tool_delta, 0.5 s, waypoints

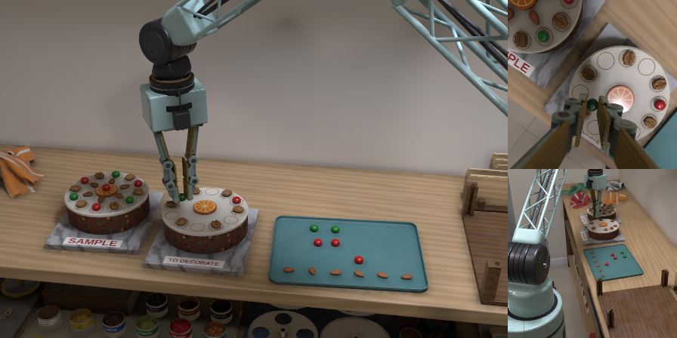R -159 745 1263, 2 100 -1, 93 -2 37, 17. Camera 883, 0 48 88, 100 0 0

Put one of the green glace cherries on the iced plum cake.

R505477512502502498497
